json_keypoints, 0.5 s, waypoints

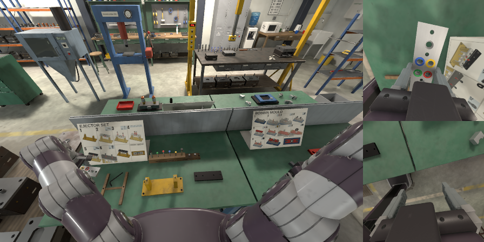R 239 -497 259, 0 0 -100, 0 -100 0, 94. L 391 574 108, 1 1 -100, 99 -11 1, 56. Base. Camera 25 1 858, 72 -1 -69, -2 -100 0
{"right": {"points": [239.3, -497.2, 378.9, 239.1, -440.3, 258.8, 239.1, -554.3, 259.0]}, "left": {"points": [390.0, 572.0, 228.3, 428.7, 569.2, 108.6, 353.2, 577.8, 108.1]}, "base": [0.0, 0.0, 0.000]}

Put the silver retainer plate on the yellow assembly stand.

{"right": {"points": [239.3, -498.5, 378.4, 239.0, -441.4, 258.4, 239.0, -555.4, 258.4]}, "left": {"points": [376.2, 382.4, 261.6, 404.9, 365.1, 141.8, 349.5, 400.0, 141.4]}}
